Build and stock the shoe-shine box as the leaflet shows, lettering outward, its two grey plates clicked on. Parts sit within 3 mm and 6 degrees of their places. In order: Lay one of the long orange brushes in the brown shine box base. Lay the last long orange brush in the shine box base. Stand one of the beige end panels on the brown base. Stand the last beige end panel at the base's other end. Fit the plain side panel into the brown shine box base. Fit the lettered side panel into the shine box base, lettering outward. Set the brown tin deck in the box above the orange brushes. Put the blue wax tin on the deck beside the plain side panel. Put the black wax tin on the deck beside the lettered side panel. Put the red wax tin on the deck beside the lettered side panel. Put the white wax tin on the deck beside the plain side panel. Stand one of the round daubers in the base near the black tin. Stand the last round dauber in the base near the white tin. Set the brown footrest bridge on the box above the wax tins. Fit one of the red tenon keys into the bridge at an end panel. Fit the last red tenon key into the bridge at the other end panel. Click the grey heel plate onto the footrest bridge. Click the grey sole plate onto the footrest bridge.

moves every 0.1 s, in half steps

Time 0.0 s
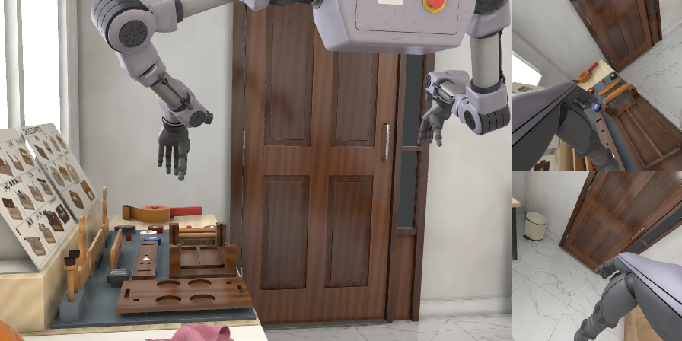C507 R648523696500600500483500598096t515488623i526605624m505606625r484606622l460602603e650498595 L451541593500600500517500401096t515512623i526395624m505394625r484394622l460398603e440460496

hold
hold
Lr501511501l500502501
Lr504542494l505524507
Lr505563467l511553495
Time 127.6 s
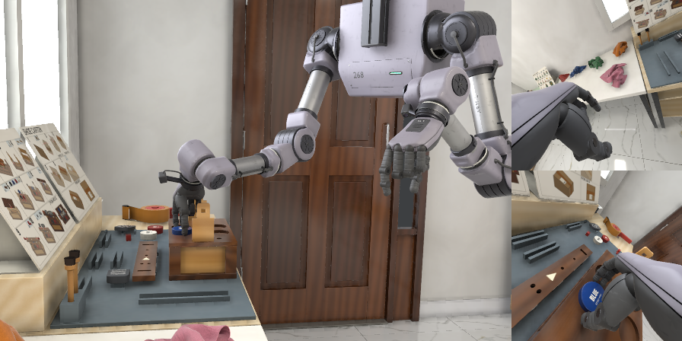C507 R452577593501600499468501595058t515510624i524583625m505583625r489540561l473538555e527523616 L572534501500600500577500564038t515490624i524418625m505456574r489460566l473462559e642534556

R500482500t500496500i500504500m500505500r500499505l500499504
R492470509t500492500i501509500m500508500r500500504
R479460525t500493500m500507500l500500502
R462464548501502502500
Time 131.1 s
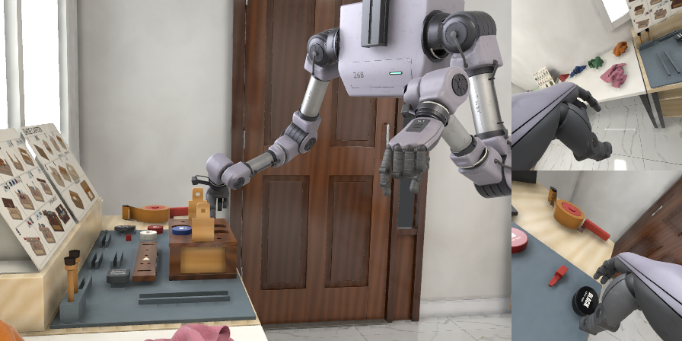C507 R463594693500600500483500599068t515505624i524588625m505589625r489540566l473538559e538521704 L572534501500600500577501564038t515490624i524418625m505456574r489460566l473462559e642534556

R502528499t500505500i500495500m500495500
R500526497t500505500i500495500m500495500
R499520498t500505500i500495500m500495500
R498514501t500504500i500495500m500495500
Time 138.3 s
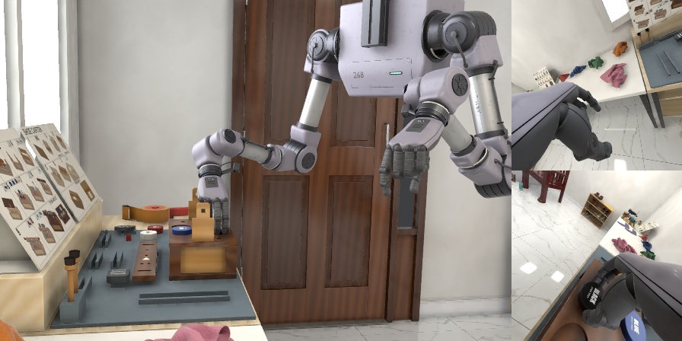C507 R477577597502600500522499403049t515513624i523578625m505577625r488542556l472539551e534535665 L572534501500600500577500564038t515490624i524418625m505456574r489460566l473462559e642534556

Ri500501500m500501500
Rt500500499i500501500m500501500
Rt500498500i500503500m500503500
Rt500495500i500505500m500506500r500499503l500499502
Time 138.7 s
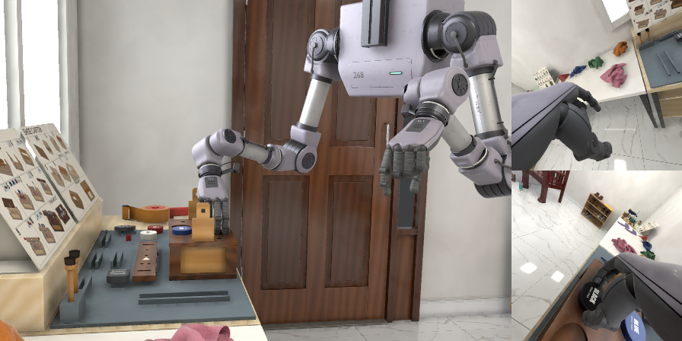C507 R477577597502600500522499403053t515512624i524580625m505579625r488542556l472539551e534535665 L572534501500600500577500564038t515490624i524418625m505456574r489460566l473462559e642534556

Rt500499501i500501500m500502500r500499505l500499504
R500494500t500498500i500503500m500503500r500499507l500499505
R500484500t500496500i500505500m500505500r500499506l500499505
R487470503501502502500t500492500i501509500m500509500r500500505l500499504
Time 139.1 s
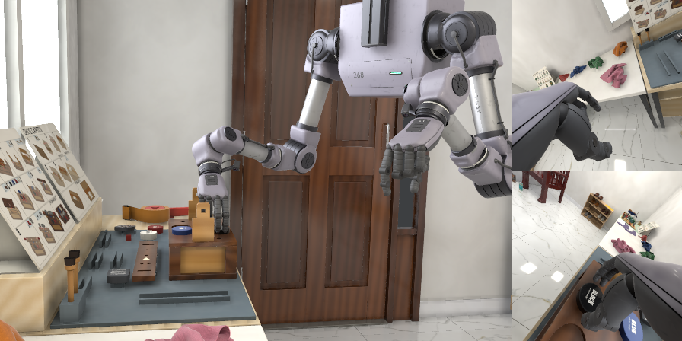C507 R477575597502600500522499402062t515508624i524586625m505585625r489540564l473538557e534535665 L572534501500600500577500564038t515490624i524418625m505456574r489460566l473462559e642534556

R469460506501506502500t500493500m500508500r500500503l500500503
R444466514500512500500i500504500
R421478522500518500500t500498500i500502500
R406488529500522500500m500501500
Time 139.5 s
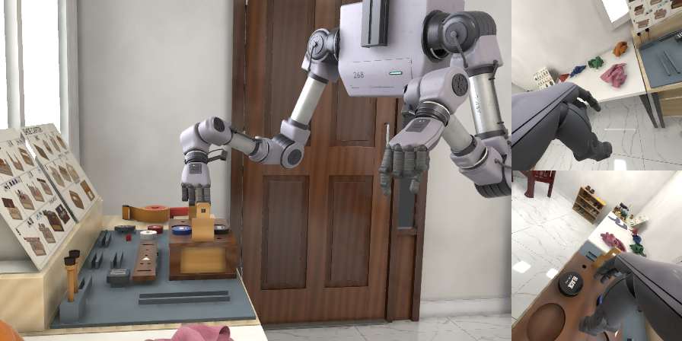C507 R463569601502600500512500401074t515502624i525591625m505591625r489540566l473538559e524531669 L572534501500600500577501564038t515490624i524418625m505456574r489460566l473462559e642534556

R402496534500524500500
R406504542498526501500
R409508547498526501500
R410512554501526502500
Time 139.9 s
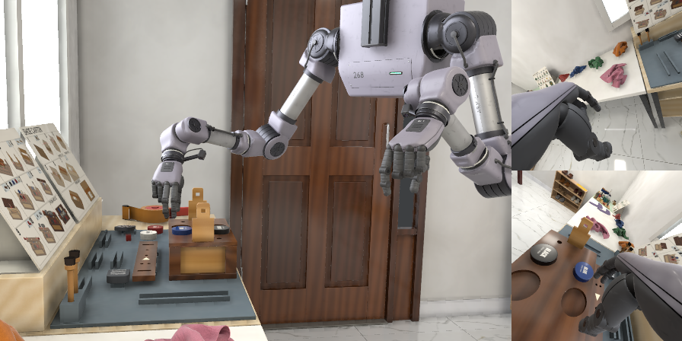C507 R442569610502600499492500400075t515502624i525592625m505592625r489540566l473538559e511524674 L572534501500600500577501564038t515490624i524418625m505456574r489460566l473462559e643534556

R416514559501526502500
R421518568500528503500
R427520576500530503500
R437520578501530502500
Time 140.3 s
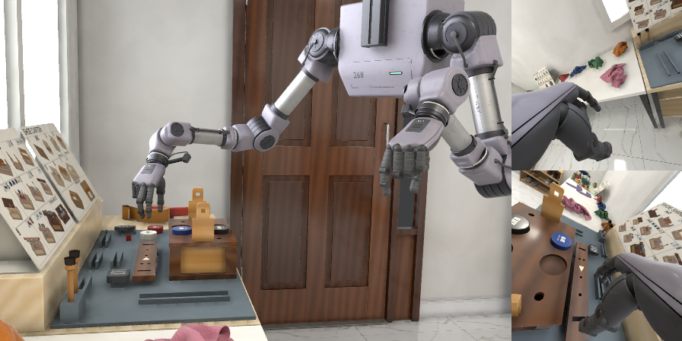C507 R425573626501600499471499404075t515502624i525592625m505592625r489540566l473538559e504518680 L572534501500600500577501564038t515490624i524418625m505456574r489460566l473462559e643534556

R444522583501528502500
R453524589501528502500
R462526594501528502500
R474526595501528502500
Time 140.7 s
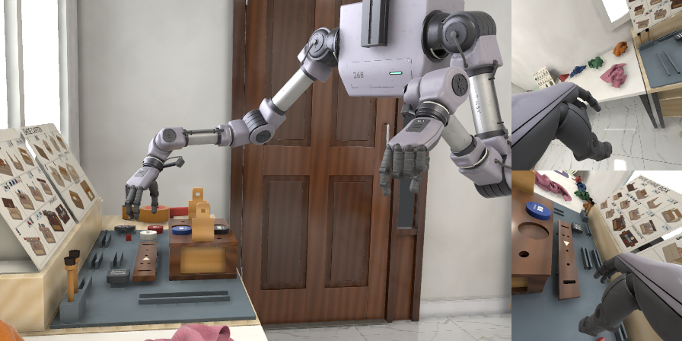C507 R416579646501600499451500413075t515502624i525592625m505592625r489540566l473538559e501513687 L572534501500600500577501564038t515490624i524418625m505456574r489460566l473462559e643534556

R479526599501528502500
R486526601501526502500
R491528601500524500500
R500528602500524500500
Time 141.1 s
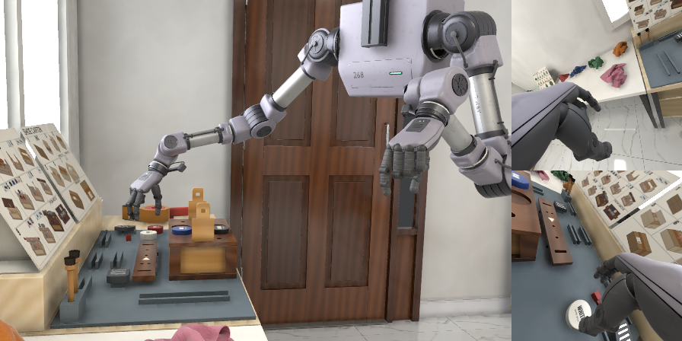C507 R413585668501600499435500424075t515502624i525592625m505592625r489540566l473538559e502509695 L572534501500600500577500564038t515490624i524418625m505456574r489460566l473462559e643534556

R504528602501524502500
R508528593501520502500
R509524579500516500500
R509520557500512500500
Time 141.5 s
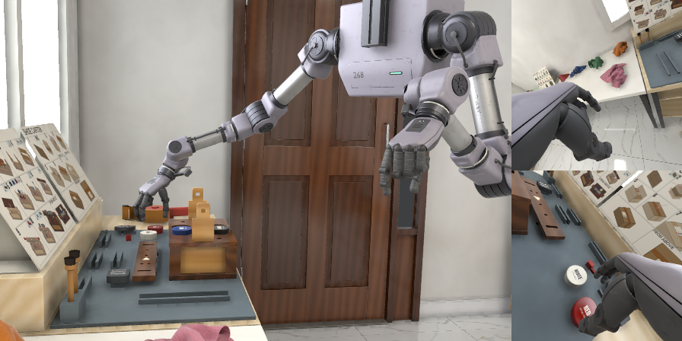C507 R415590687500600499425500434075t515502624i525592625m505592625r489540566l473538559e504505702 L572534501500600500577500564038t515490624i524418625m505456574r489460566l473462559e642534556

R507516535501508502500
R502510516
hold
hold
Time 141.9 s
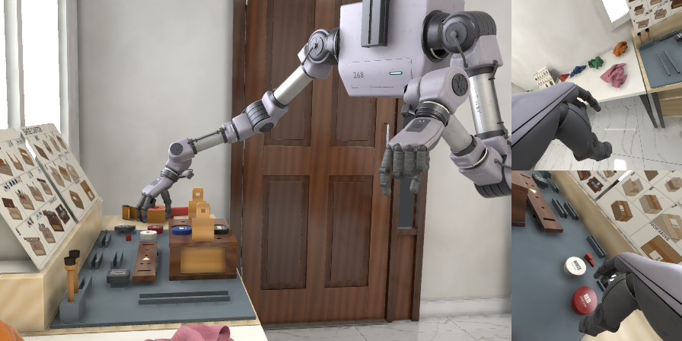C507 R415592690499600500423499436075t515502624i525592625m505592625r489540566l473538559e504505702 L572534501500600500577500564038t515490624i524418625m505456574r489460566l473462559e642534556

hold
hold
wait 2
R500506500500500497500t500503500i500498500m500498500
R499514498t500506500i500495500m500495500
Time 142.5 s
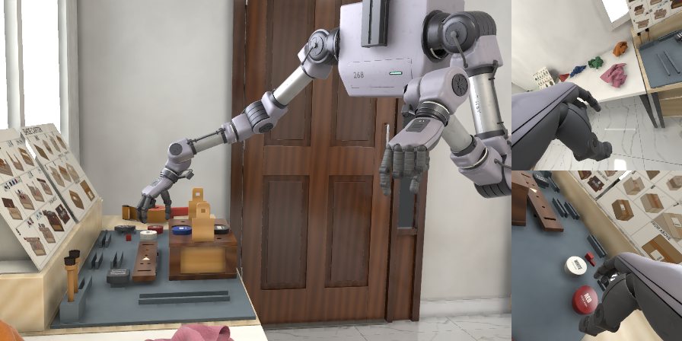C507 R416593690501600500423500436072t515503624i524591625m505591625r489540566l473538559e503505702 L572534501500600500577500564038t515490624i524418625m505456574r489460566l473462559e642534556

R498522497
R499528496t500505500i500495500m500495500
R500526497t500505500i500495500m500495500
R500520500t500505500i500495500m500495500
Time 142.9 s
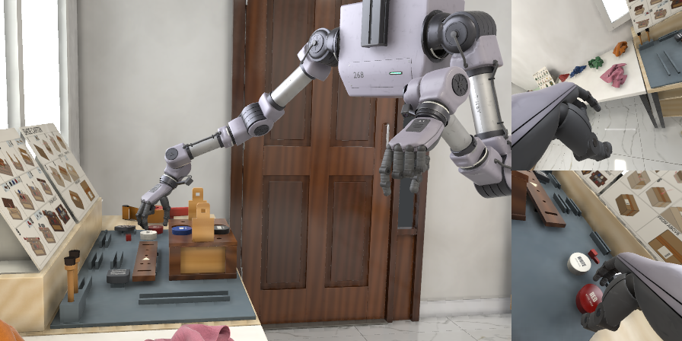C507 R415598689501600500423500436061t515509624i524585625m505585625r489540566l473538559e500507695 L572534501500600500577501564038t515490624i524418625m505456574r489460566l473462559e642534556

R500514500t500505500i500495500m500495500
R500508500t500504500i500495500m500495500
R500504500t500504500i500495500m500495500
Rt500504500i500495500m500495500
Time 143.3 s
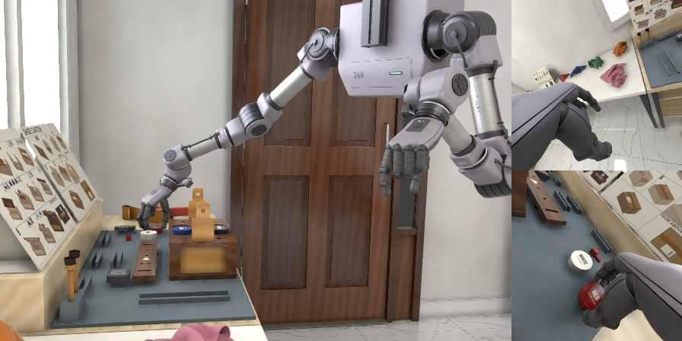C507 R415600689501600500423500436049t515514624i523578625m505578625r489540566l473538559e498507692 L572534501500600500577500564038t515490624i524418625m505456574r489460566l473462559e642534556

Rt500499500i500495500m500498500
Rt500504500i500498500
Rt501514498i500496499m500495498r500500498l500500498
Rt502522496i499492498m500491497r500500497
Rt502522496i499490498m500490497r500500497l500500497
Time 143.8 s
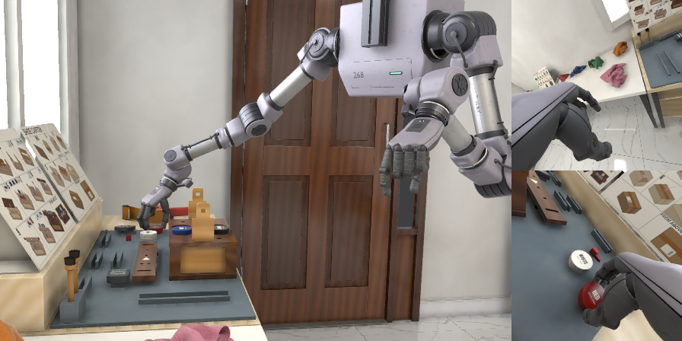C507 R415600689501600500423501436046t515516624i523577625m505577625r489540564l473538557e498507692 L572534501500600500577500564038t515490624i524418625m505456574r489460566l473462559e642534556

Rt502522496i499488498m500488497r500500497
R500498500r500500497l500500498
R498488501r500500497l500500498
R499476498r500500497l500500498
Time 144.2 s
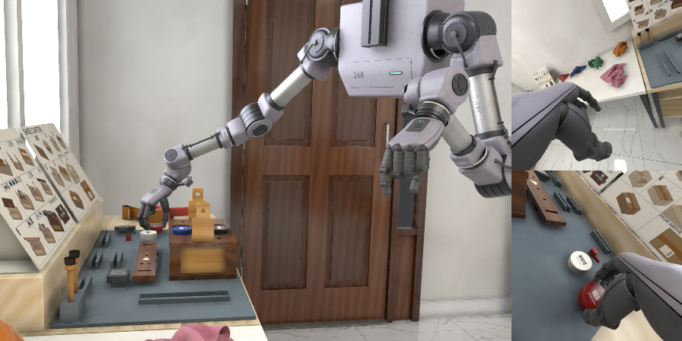C507 R415598689501600500423501436046t515516624i523576625m505577625r489540560l473538555e499507693 L572534501500600500577500564038t515490624i524418625m505456574r489460566l473462559e642534556

R502454486
R508436468m500489498r500501498l500501498
R515426448
R518422432
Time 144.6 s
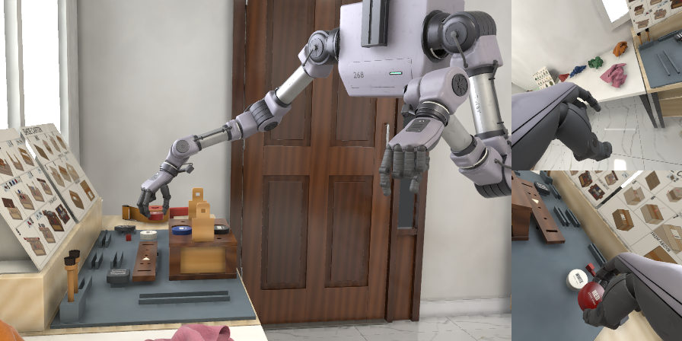C507 R417584681501600501423501436046t515516624i523576625m505577625r488541558l473539553e507504707 L572534501500600500577500564038t515490624i524418625m505456574r489460566l473462559e642534556

R521420424497498500500m500489497r500501498l500501498
R526422423
R530428422499498498500
R533430420
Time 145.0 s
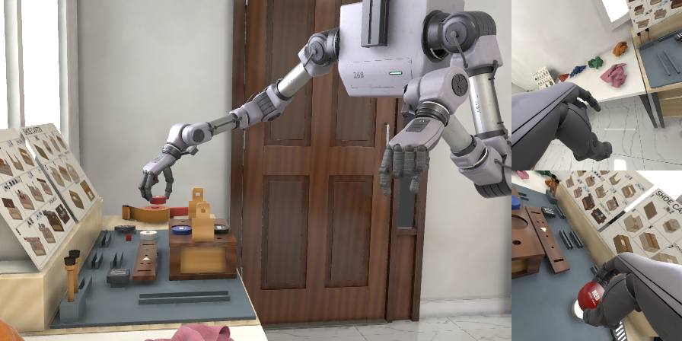C507 R423568665501600501424501435046t515516624i523576625m505576625r488542556l472539551e509495716 L572534501500600500577500564038t515490624i524418625m505456574r489460566l473462559e642534556

R539434420497498500500
R543436422
R547442427499498498500
R551442423499498498500
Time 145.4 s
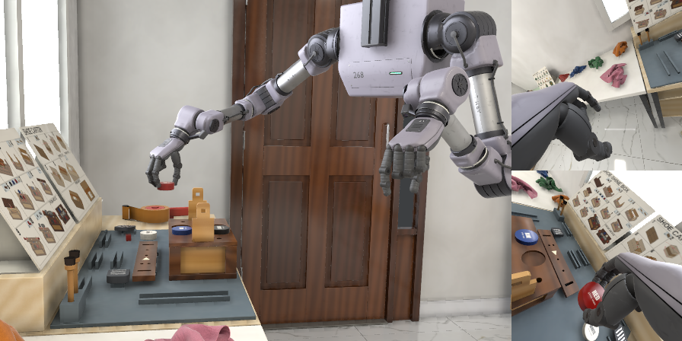C507 R433554648501600500425500434046t515516624i523576625m505576625r488542556l472539551e509489719 L572534501500600500577500564038t515490624i524418625m505456574r489460566l473462559e642534556

R558448426499498498500
R564454429499498498500
R571462428
R578470431499496498500
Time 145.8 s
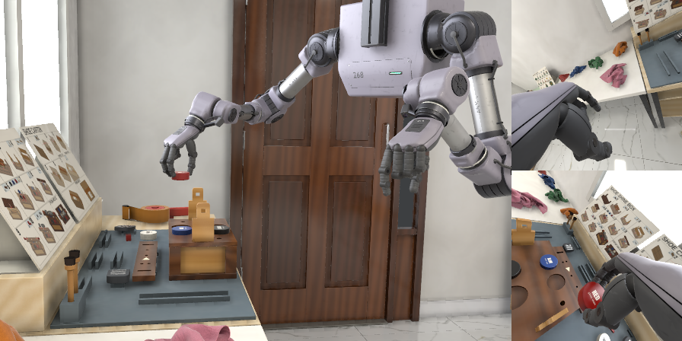C507 R445545634501600500426500433046t515516624i523576625m505576625r488542556l472539551e512497716 L572534501500600500577500564038t515490624i524418625m505456574r489460566l473462559e642534556

R581486435
R585502440500498500500
R586528444500498500500
R579552455
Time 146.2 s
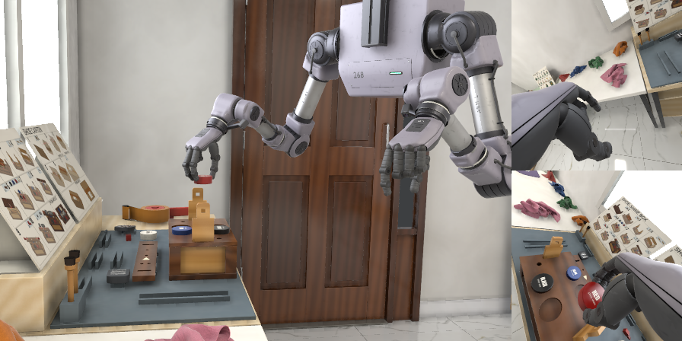C507 R465547619500600499427500431046t515516624i523576625m505576625r488542556l472539551e531524697 L572534501500600499577500564038t515490624i524418625m505456574r489460566l473462559e642534556

R562576469499498498500
R545590480
R525590490
R512578493
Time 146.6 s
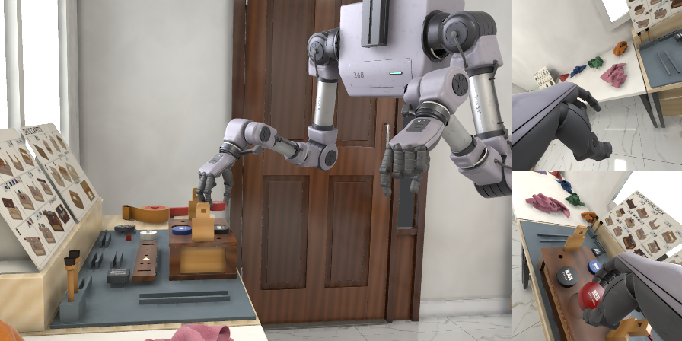C507 R474566615501600499428500431046t515516624i523576625m505576625r488542556l472539551e553534681 L572534501500600500577500564038t515490624i524418625m505456574r489460566l473462559e642534556

R505558496
R503534500
R500516503
R498504501
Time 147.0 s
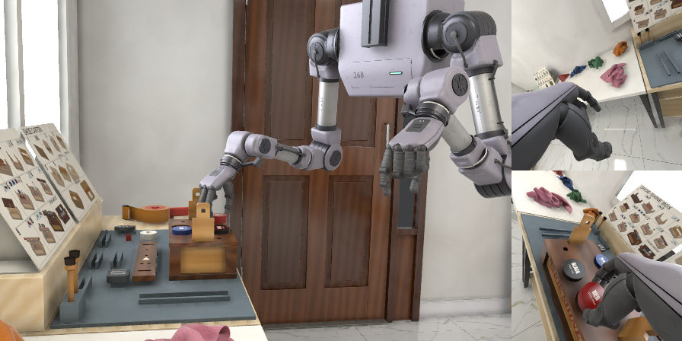C507 R474573615501600499428500431046t515516624i523576625m505576625r488542556l472539551e556534679 L572534501500600500577500564038t515490624i524418625m505456574r489460566l473462559e642534556

hold
hold
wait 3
R499502498503502500500
R499506498504504499500
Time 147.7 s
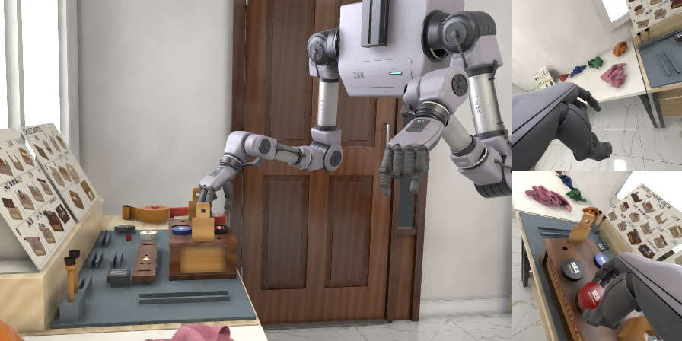C507 R474573615501600500427501432046t515516624i523576625m505576625r488542556l472539551e556534678 L572534501500600500577500564038t515490624i524418625m505456574r489460566l473462559e642534556

R499508498504504499500
R497510500504502499500
R498512501
R500512500
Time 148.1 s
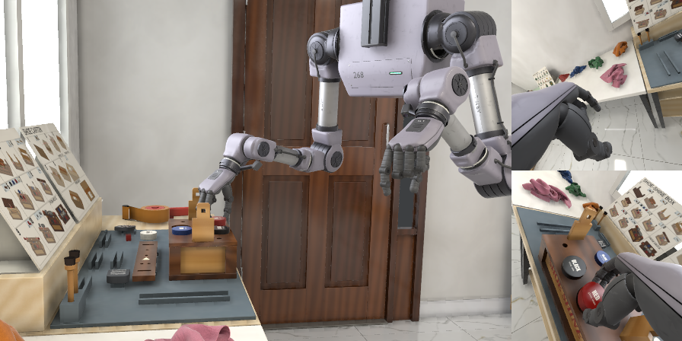C507 R474575615502600502426503433046t515516624i523576625m505576625r488542556l472539551e557535675 L572534501500600500577501564038t515490624i524418625m505456574r489460566l473462559e642534556

R500510500
R500510500
R500508500
R502506499
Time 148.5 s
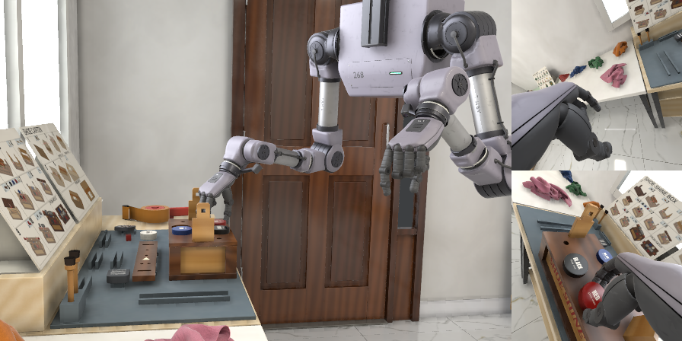C507 R474577615502600502426503433046t515516624i523576625m505576625r488542556l472539551e557535675 L572534501500600500577500564038t515490624i524418625m505456574r489460566l473462559e642534556

hold
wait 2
Rt500511499i500495500m500495499
Rt500499500i500499500m500499500
Ri500501500m500501500
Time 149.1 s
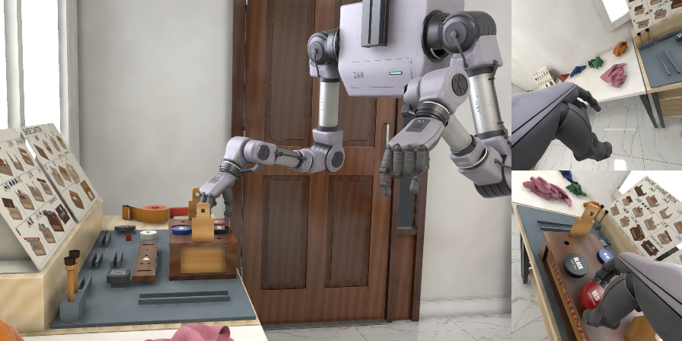C507 R474577615502600502426503433048t514514624i523577625m505577625r488542556l472539551e557535675 L572534501500600500577500564038t515490624i524418625m505456574r489460566l473462559e642534556

R500500500
Rt500501500i500502500m500501500
Rt501500500m500502500
Rt500496500i500505500m500506500r500500501
Rt500495500m500507500r500499505l500499504
Rt500499500i500501500m500503500r500499505
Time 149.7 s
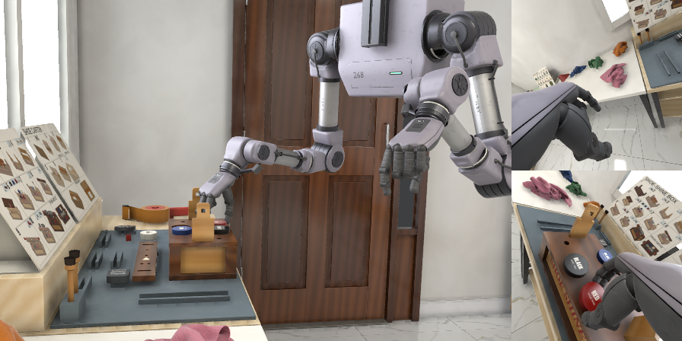C507 R474577615502600502426503433057t515510624i524582625m505582625r488542557l472539552e557535675 L572534501500600500577500564038t515490624i524418625m505456574r489460566l473462559e642534556

R500492500t500499500i500502500m500504500r500499505l500499505
R500482500t500496500i501505500m500507500r500499505l500499504
R489470499t500492500i501509500m500508500r500499504l500499504
R472460494i501508500r500500503
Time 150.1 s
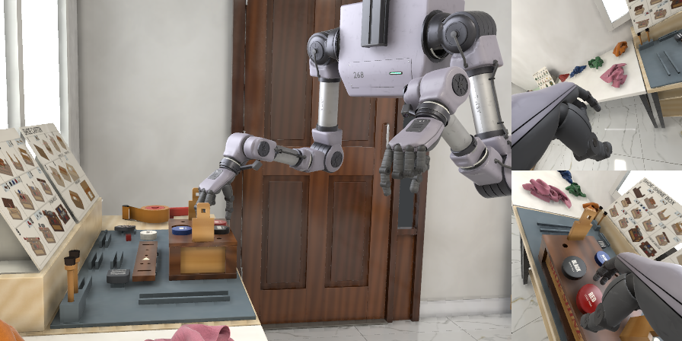C507 R474575615502600502426503433064t515508624i524585625m505588625r489540563l473538557e556535675 L572534501500600500577500564038t515490624i524418625m505456574r489460566l473462559e642534556

R444462491500502500500
R417472489r500500501l500500501
R403486493
R396496498
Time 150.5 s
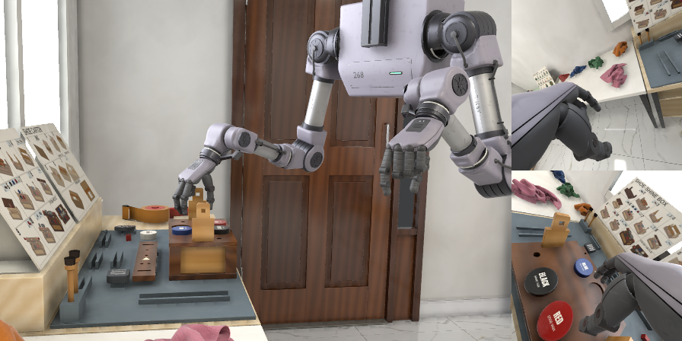C507 R457568613502600502426503433074t515502624i525592625m505592625r489540566l473537559e538534674 L572534501500600500577501564038t515490624i524418625m505456574r489460566l473462559e642534556

R397502508498502501500
R398508517
R404514530
R410518541500502503500
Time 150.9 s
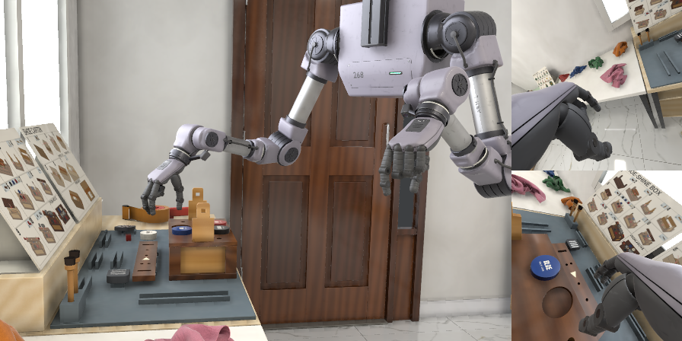C507 R435569616502600501425503434075t515502624i525592625m505592625r489540566l473537559e520529675 L572534501500600500577501564038t515490624i524418625m505456574r489460566l473462559e642534556

R418524558
R428528570
R444530580
R457532588500502503500
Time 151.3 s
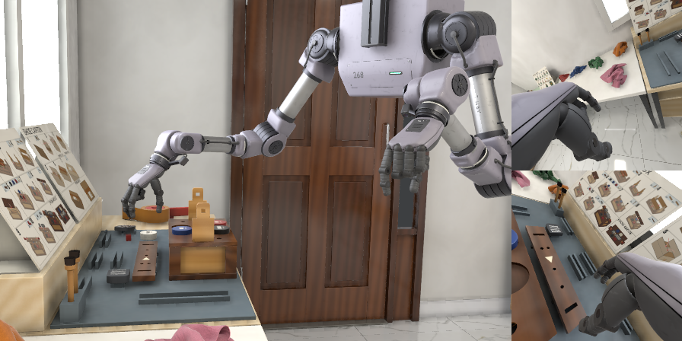C507 R419575631502600501424502434075t515502624i525592625m505592625r489540566l473537559e510522680 L572534501500600500577501564038t515490624i524418625m505456574r489460566l473462559e642534556

R469534596
R479532596498502501500
R486534598
R493536597
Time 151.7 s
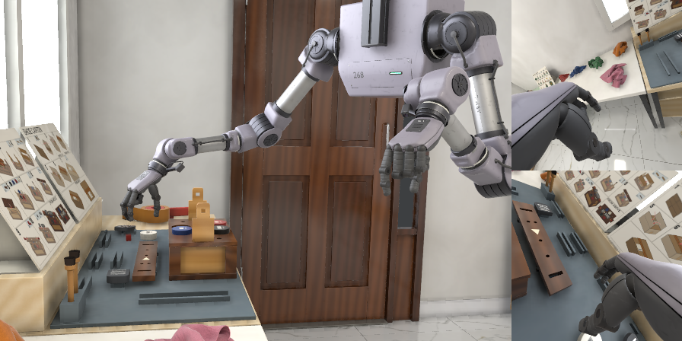C507 R414582652501600500424501435075t515502624i525592625m505592625r489540566l473537559e507515690 L572534501500600500577500564038t515490624i524418625m505456574r489460566l473462559e643534556

R500536587
R503534572498502501500
R503532552
R502524529501500502500
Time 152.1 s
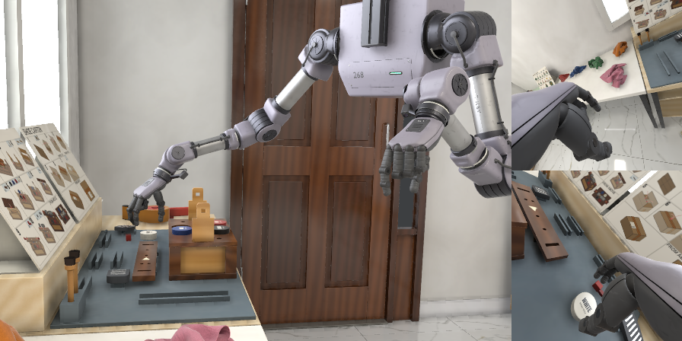C507 R414590668500600499423500436075t515502624i525592625m505592625r489540566l473537559e506512695 L572534501500600500577500564038t515490624i524418625m505456574r489460566l473462559e642534556

R500516510
R501506502
hold
hold
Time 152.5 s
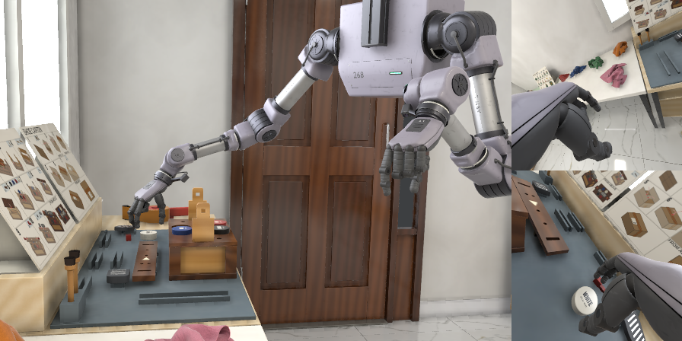C507 R414592670500600500423500436075t515502624i525592625m505592625r489540566l473537559e506512695 L572534501500600500577500564038t515490624i524418625m505456574r489460566l473462559e642534556

hold
hold
hold
R499506498t500503500i500497500m500498500
R498514497t500505500i499495500m500495500
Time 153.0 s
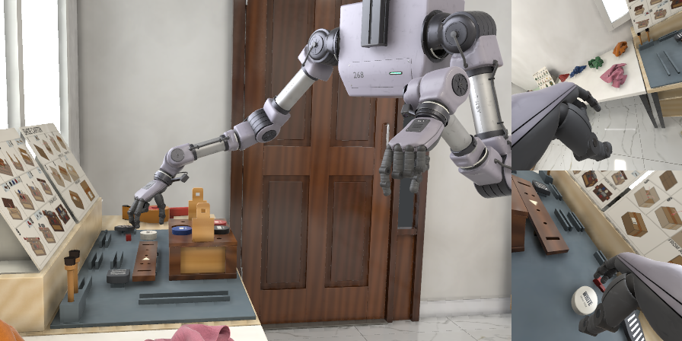C507 R414592670500600500423500436074t515503624i525591625m505591625r489540566l473537559e506512694 L572534501500600500577500564038t515490624i524418625m505456574r489460566l473462559e642534556

R499522496t500505500i499495500m500495500
R499528498t500505500i499495500m500495500
R499526498t500505500i500495500m500495500
R499520498498500501500t500505500i500495500m500495500
